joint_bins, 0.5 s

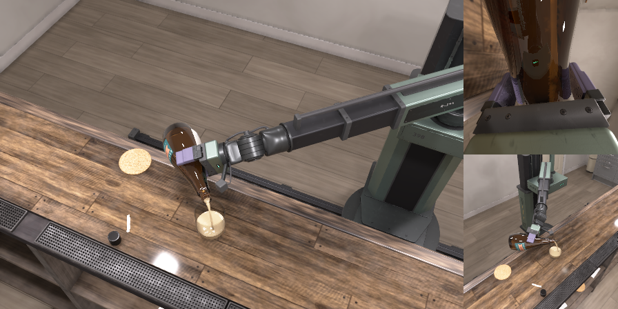R joints 45 140 140 -36 -23 -59, 615 -634 1088, 48 -82 -32, 28 -20 94, 86. Torso joints 676. Camera 1246 -190 2129, -55 -27 -79, -42 91 -1

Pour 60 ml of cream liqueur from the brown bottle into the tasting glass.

128 128 128 128 128 128 209 128
